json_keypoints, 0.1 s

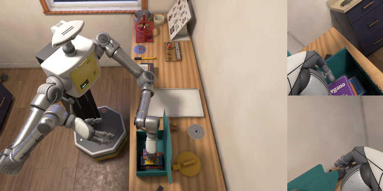R 492 -273 1332, 45 65 -62, 87 -47 14, 104, tips 9 -10 133, 25 112 135, 7 113 135, -11 113 131. L 676 -176 972, -4 -2 -100, -52 86 1, 27, tips 15 -20 122, 17 -77 124, 7 -48 68, -11 -46 61. Base. Camera 841 -523 2194, -28 48 -83, 87 50 0
{"right": {"points": [439.0, -350.7, 1405.9, 438.4, -243.9, 1323.3, 546.4, -301.7, 1340.4], "thumb": [8.8, -9.9, 133.1], "index": [24.9, 112.2, 134.9], "middle": [6.5, 112.7, 135.3], "ring": [-11.4, 113.1, 131.4]}, "left": {"points": [680.0, -174.3, 1092.4, 663.6, -156.2, 972.6, 687.8, -196.2, 972.3], "thumb": [14.6, -19.9, 122.2], "index": [16.9, -77.1, 123.7], "middle": [6.7, -48.4, 68.2], "ring": [-11.1, -46.0, 60.9]}, "base": [0.0, 0.0, 0.000]}

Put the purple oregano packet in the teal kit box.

{"right": {"points": [438.9, -349.0, 1406.4, 438.4, -242.3, 1323.7, 546.4, -300.0, 1340.9]}, "left": {"points": [680.4, -173.3, 1063.1, 669.4, -162.4, 943.1, 685.9, -189.4, 943.3], "thumb": [14.6, -28.5, 120.5], "index": [18.0, -68.1, 120.7], "middle": [6.7, -48.4, 68.1], "ring": [-11.0, -45.7, 61.2]}}
